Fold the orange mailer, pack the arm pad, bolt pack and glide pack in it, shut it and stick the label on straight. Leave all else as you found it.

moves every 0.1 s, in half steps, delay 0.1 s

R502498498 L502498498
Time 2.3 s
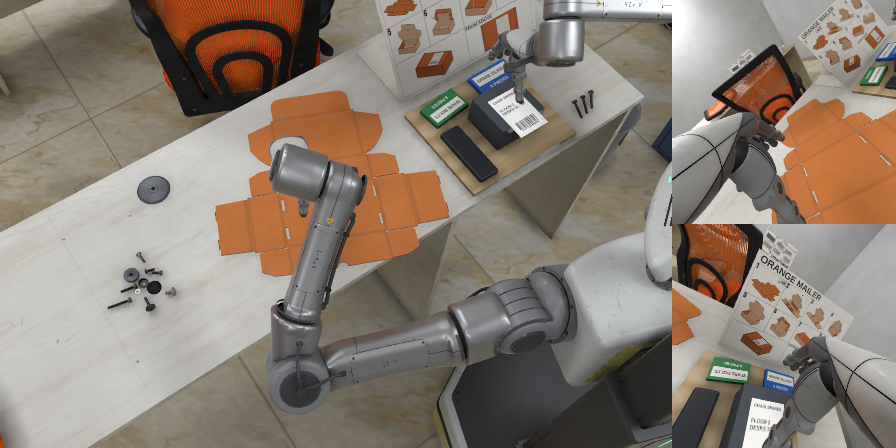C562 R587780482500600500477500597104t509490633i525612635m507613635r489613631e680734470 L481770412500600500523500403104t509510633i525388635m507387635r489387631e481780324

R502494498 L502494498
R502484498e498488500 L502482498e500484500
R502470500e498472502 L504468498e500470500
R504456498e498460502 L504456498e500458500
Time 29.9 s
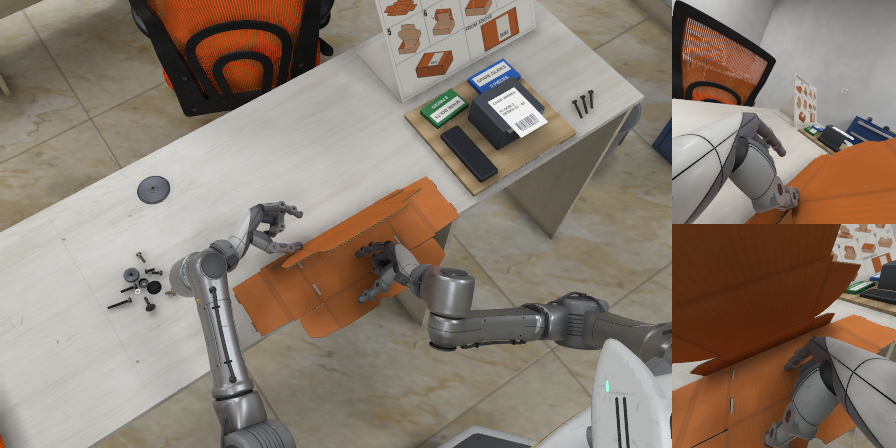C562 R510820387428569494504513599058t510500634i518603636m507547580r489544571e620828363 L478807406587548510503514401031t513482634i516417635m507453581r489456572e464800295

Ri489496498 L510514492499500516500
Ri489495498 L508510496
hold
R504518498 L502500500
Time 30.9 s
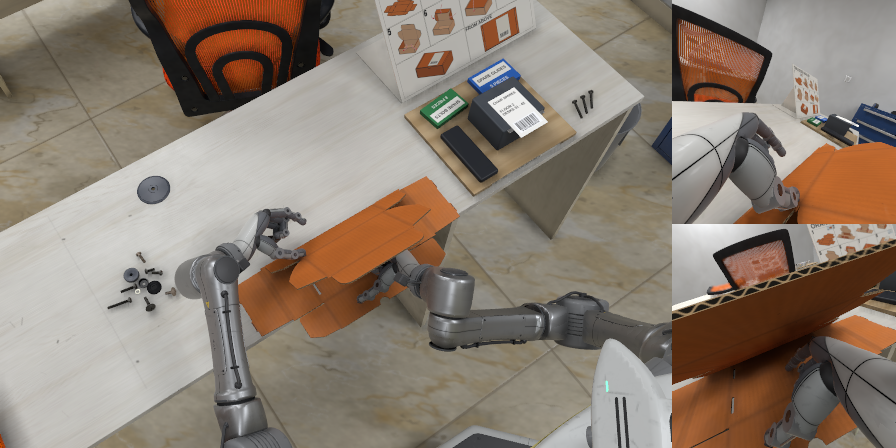C562 R510819387428569494504512599059t510500634i517604635m507547580r489544571e620828363 L479810404584554509502514401030t513481634i516417635m507453581r489456572e463802292

L506520496
L508522496t499508500
Ri489491499 L508520496t498511501
L508520498t498515501
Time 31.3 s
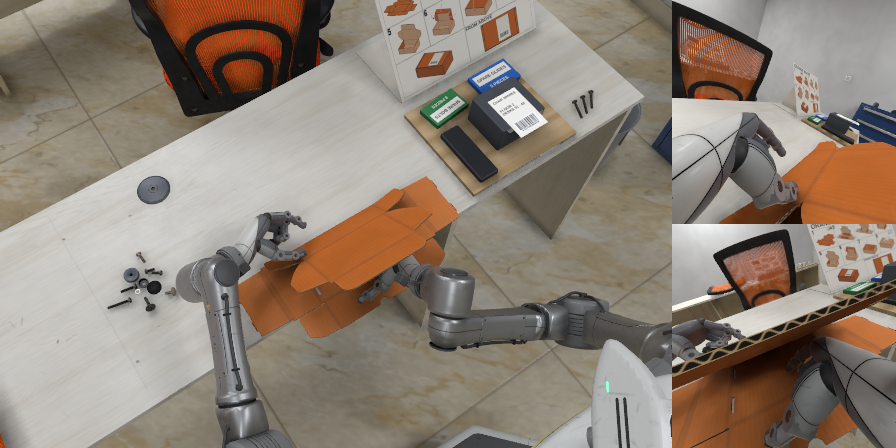C562 R510819387428569494504512599058t510500634i516603636m507547580r489544571e620828363 L479812403584554509502514401022t515473633i516417635m507453581r489456572e464802292

Ri490491499 Lt497518501
Lt497520501
Ri490490499 Lt496522501
Lt496524501
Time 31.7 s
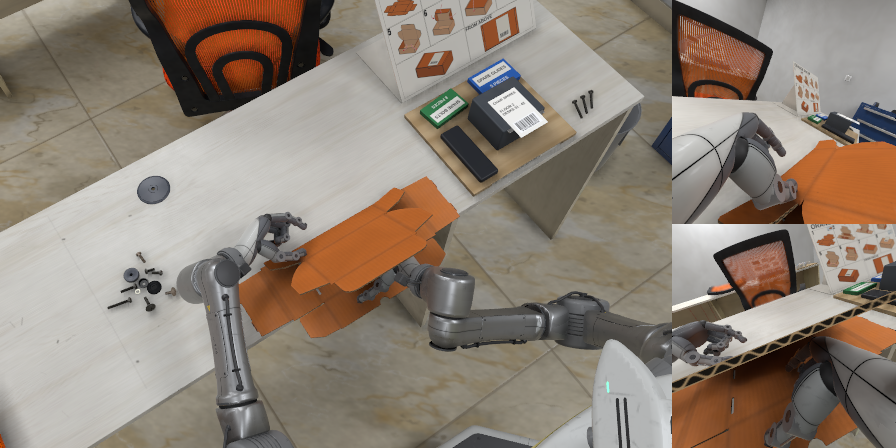C562 R510819387428569494504512599058t510500634i516603635m507547580r489544571e620828363 L479813404584554509502514401022t515473633i516417635m507453581r489456572e464803292

L506508498t496525501
L504500500t496527501
L500488504t496527501
L494480508502500494500t496525500
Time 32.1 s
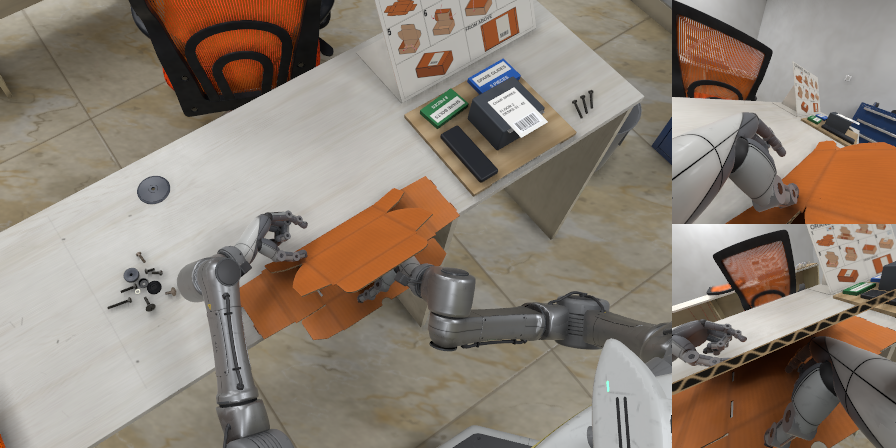C562 R510819387428569495504512599056t510500634i515598635m507547580r489544571e620828363 L479812404584554509502513401034t513485634i516417635m507453581r489456572e464802293

L483480521501498482500
Ri491496499 L473484531499496470500t498510499
Ri492497499 L470490540494492468500t500501499
L468496544493490474500t501496500
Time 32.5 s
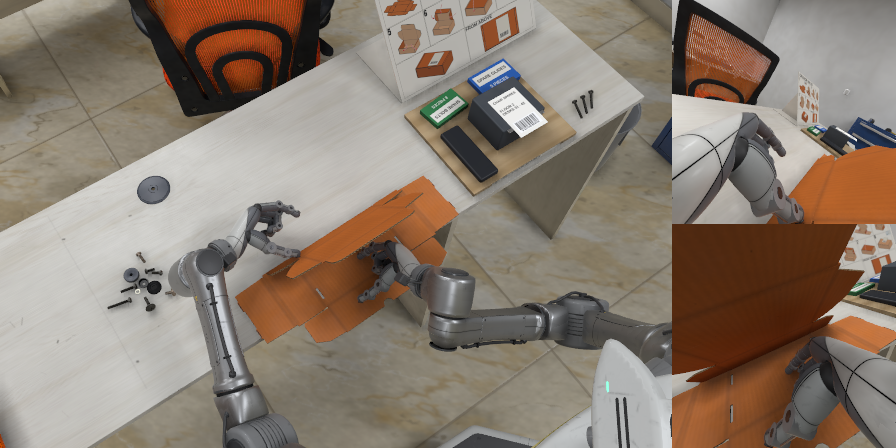C562 R510819387428569495504512599056t510500634i515598635m507547580r489544571e620828363 L474808410592538511507511401049t510500634i516417635m507453581r489456572e465798301

Ri492498500 L464500540491488480500t501492500
Ri492499500 L461504532489486485500t502490500
Ri492500499 L455504516492488490500t502488500
Ri493501499 L446502501496492496500t502490500
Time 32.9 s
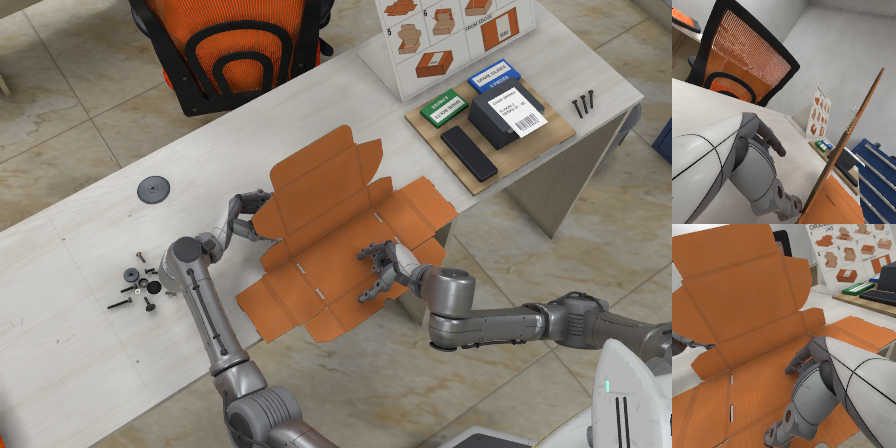C562 R510819387428569495505512599056t510500634i515598636m507547580r489544571e620828363 L465808417595526516516503401038t512489634i516417635m507453581r489456572e466791309

L439494477498498510500
Ri493502499 L438484455501504524500
Ri493503498 L435476441504510536500
L437472435506512540500
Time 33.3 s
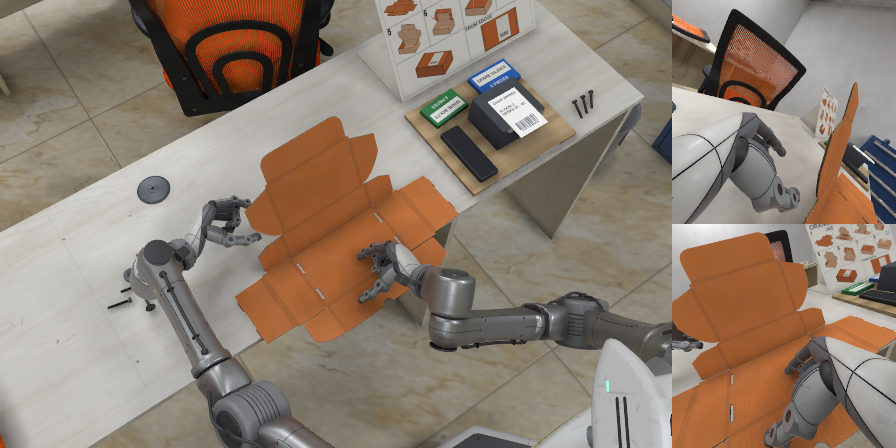C562 R510819387428569495505512599056t510500634i515599636m507547580r489544571e620828363 L451806408590541515514506401032t513483634i516417635m507453581r489456572e460784306

Ri493503498 L449476444504512534500e464470466
Ri493504498 L466484460503510526500
L483490479503506514500
Ri493504498
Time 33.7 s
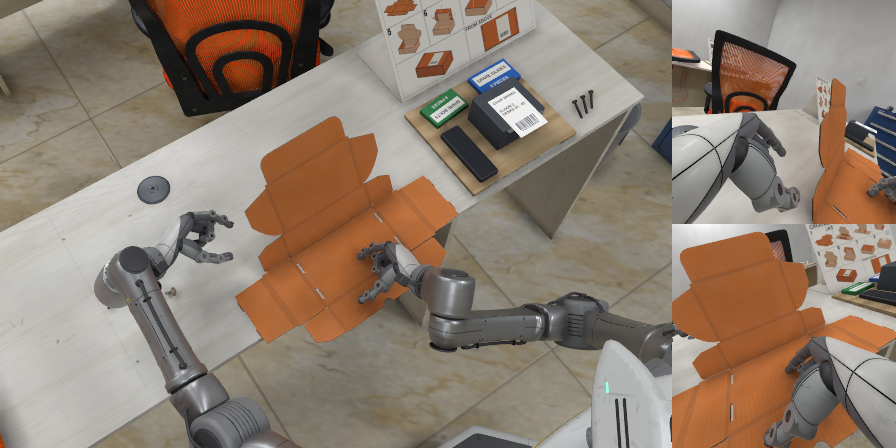C562 R510819387428569495505513599057t510500634i516600635m507547580r489544571e620828363 L442803399581557511506511401032t513482634i516417635m507453581r489456572e454781300

Ri493505498
hold
Ri493506499
hold
Ri493506498 L502500502
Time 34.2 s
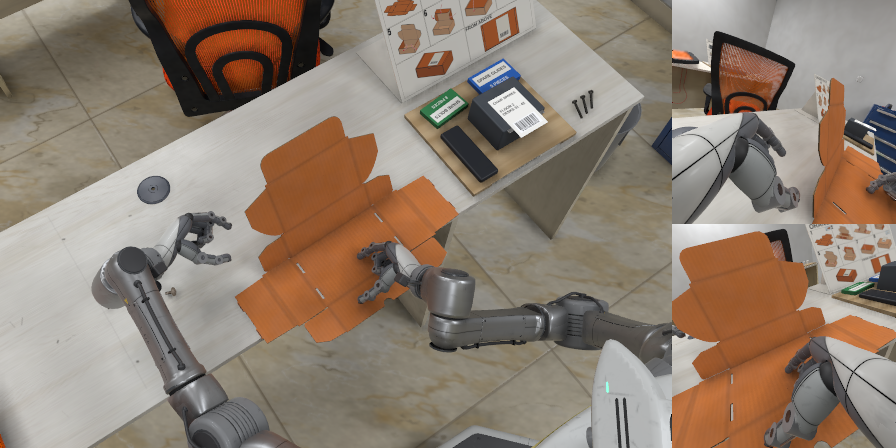C562 R510819387428569495505513599057t510500634i516600636m507547580r489544571e620828363 L442803399582557511505511401032t513482634i516417635m507453581r489456572e454781300

Ri493507498 L500502504
hold
Ri493508498
Ri494508497 L502500500
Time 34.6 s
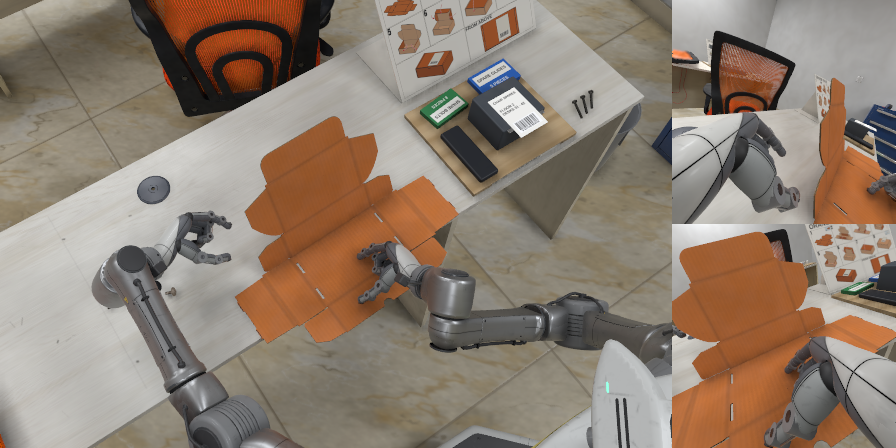C562 R510819387428569495505513599057t510500634i516600636m507547580r489544571e620828363 L442803399582557511505511401032t513482634i516417635m507453581r489456572e454780301

Ri494509497
R500514502t500502500i498502499
R502500502494500496500t501505500i500497500
R508484498504498494500t501508500i499494500 L506498492498502506500
R515466489516494493500t502510500i500491500 L515496477497508514500
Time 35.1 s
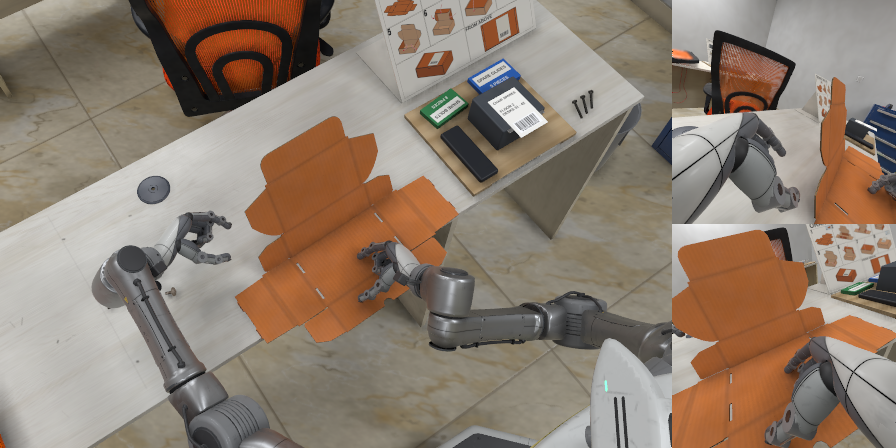C562 R511818387430571495505511599051t511505634i516597636m507547580r489544571e619828364 L442804399581558510504510401032t513482634i516417635m507453581r489456572e454781299

R525462479531490488500t502510500i500489500 L528492455497516526500
R533476474543488484500t501510500i500490500e522482533 L543492430496524540500
R535486472551486484500t500504500i500496500e532480537 L554496419494530548500
R537492472553486481500t501516498i502484498m500500497r500500497e534480534 L560498419493534552500
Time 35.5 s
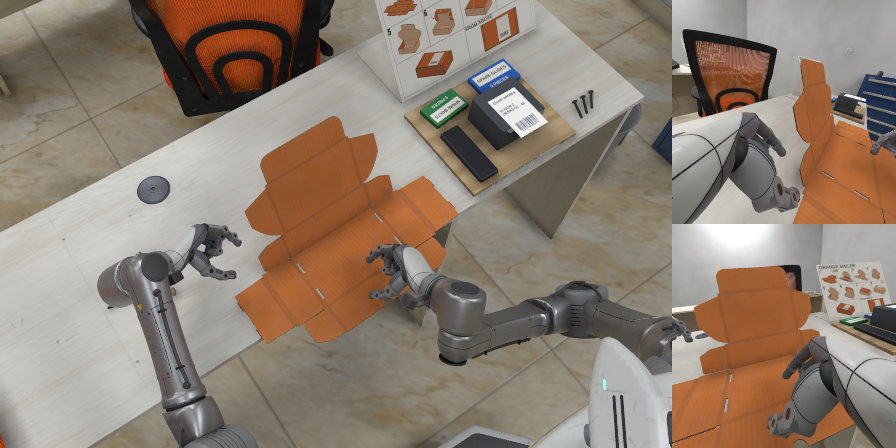C562 R517813382437577513496480598033t513516634i516585636m507547580r489544571e623824370 L449804385562579496486506401032t513482634i516417635m507453581r489456572e449785285

R539498474553486481500t500499500i500498500m500501500r500499500e534482530 L569502437495538554500
R537502476555488485500t500499500m500500501r500500501e535484526 L580506464500544550500
R537510480555492487500e537486522 L590510496504548546500
R539518484558496491500e539488516 L597514521506550544500
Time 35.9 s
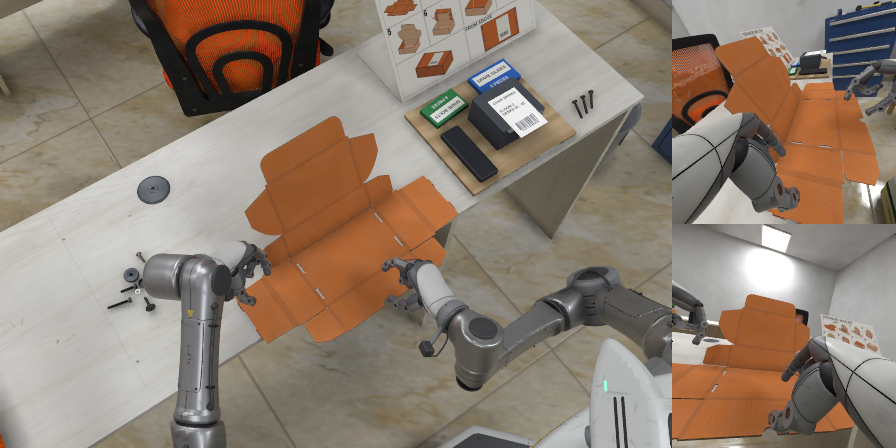C562 R525813378445573540484444581030t513518634i516583636m507547580r489544572e630821376 L464806377524596483457495410032t513482634i516417635m507453581r489456572e448784281

R537524488556498493500e539490514 L600518537508550538500
R534528492554498495500e535490512 L599524551509548530500
R524528499546500496500e525488513 L585532554511542521500
R508526510532500496500 L567538551511532515500
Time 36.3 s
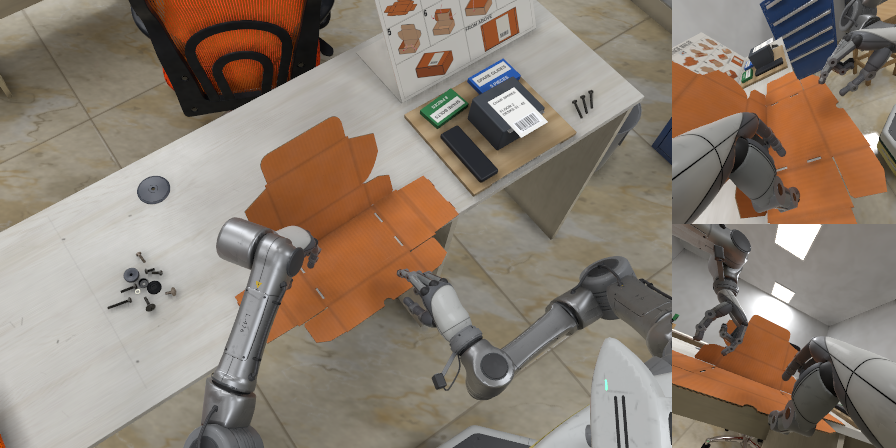C562 R532817378447554565481417553031t513518634i516583636m507547580r489544572e637819378 L483812387494599486430486430032t513482634i516417635m507453581r489456572e454784296

R493522520518498499500 L544540538508522508500
R483520529508498500500 L523540521506512504500
R483516527 L508534506
R487510519 L504522500
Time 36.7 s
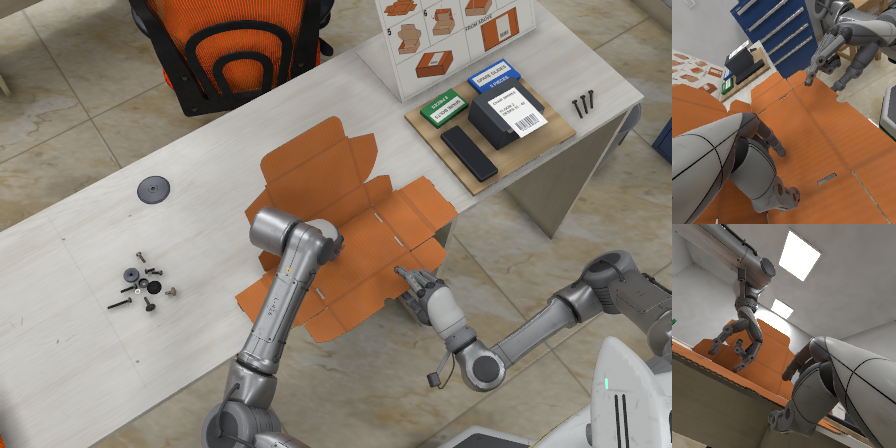C562 R530822384447548570480413545031t513518634i516583636m507547580r489544572e637817380 L489819393489599492423486437030t513482634i516419635m507453581r489456572e458787301

R492502510 L500522496i500497501
R498492502
R504478496 Li500494501
R504468496e494492510 Li500493501
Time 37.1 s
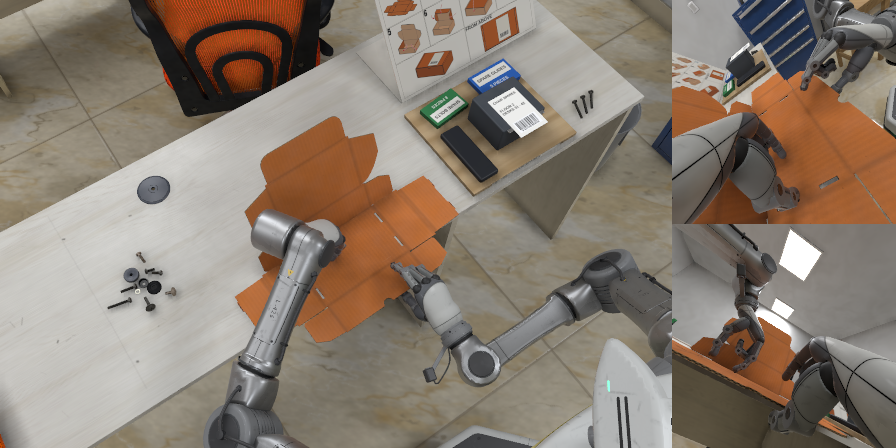C562 R529820385447549569480413546031t513518634i516583636m507547580r489544572e637816381 L490820393490599493423488437029t513482634i516421634m507453581r489456572e459788301

R502462498e493488514 Li500491502
R498460502e493490512 Li500491502
R496460506e490490510 Li500490502
R494462508t501506500e489488513 Li500489502
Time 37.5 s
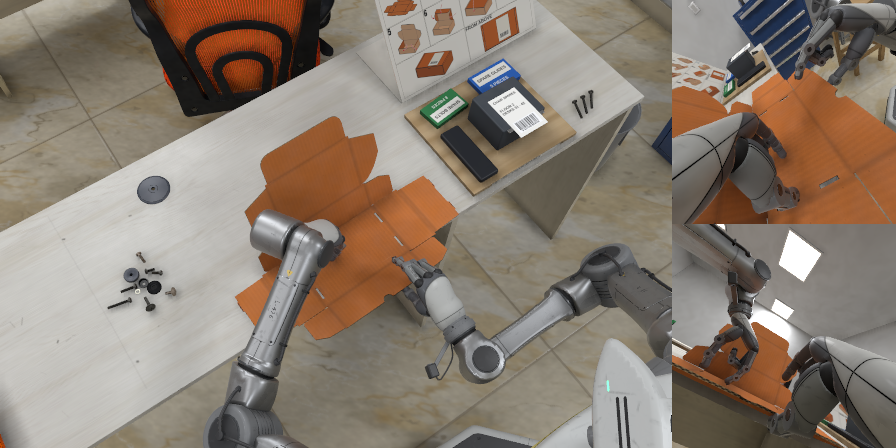C562 R529812385447549569480413546037t512512634i516583636m507547580r489544572e635814383 L490820393490599493423488437029t513482634i517421635m507453581r489456572e459788301

R491464514t501509500e489484515 Li500488502
R487466521t502511500e487484515
R483470523t502513499e487484515 Li499487501
R481476527t502514499e487484515 Li499487501
